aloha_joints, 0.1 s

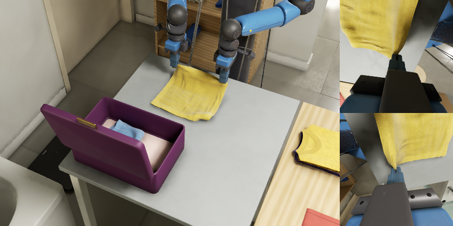R joints -30 -20 116 -2 -92 -63, 295 -103 77, 7 0 -100, 100 5 7, 4. L joints -31 -23 117 -3 -92 -56, 282 108 77, 7 1 -100, -100 -6 -8, 4. Torso joints 775. Base. Camera 1448 541 1225, -58 -34 -74, -50 87 0
[-0.536, -0.393, 2.050, -0.047, -1.599, -0.982, 0.04, -0.521, -0.356, 2.023, -0.039, -1.604, -1.102, 0.04, 0.775, 0.000, 0.000, 0.000]

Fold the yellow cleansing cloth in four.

[-0.552, -0.414, 2.042, -0.030, -1.580, -0.965, 0.04, -0.536, -0.380, 2.018, -0.029, -1.590, -1.084, 0.04, 0.775, 0.000, 0.000, 0.000]
